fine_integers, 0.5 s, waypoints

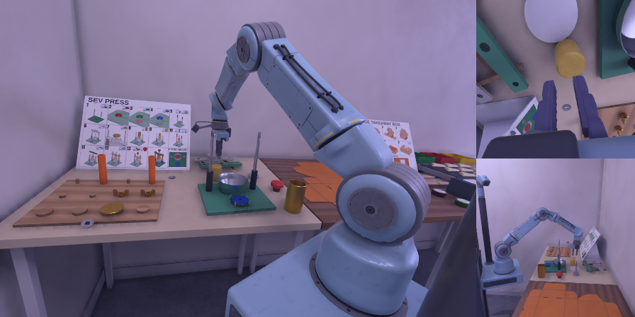R 648 -75 112, -6 1 -100, -92 39 6, 19. Base. Camera -34 405 351, 72 -62 -30, -62 -77 10
64806,-7458,11226,17112,-25871,-649,1901,0,0,0

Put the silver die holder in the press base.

75378,-12976,9606,7765,-32176,-68,1900,-1,6,0
